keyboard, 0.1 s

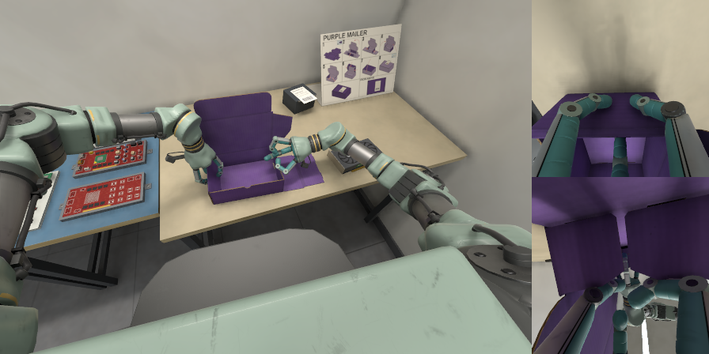R 8 540 453, -94 31 -13, -9 -59 -80, 9, tips 0 0 147, 16 10 108, -17 9 108. L -200 582 412, 7 100 1, -65 3 76, 33, tips 0 24 147, 20 -11 146, -23 -14 151. Base. Head -13 55. Camera 628, 0 82 57, 100 0 0

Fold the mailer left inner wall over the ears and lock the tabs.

R> z3 L> f1 w1 j1 x16
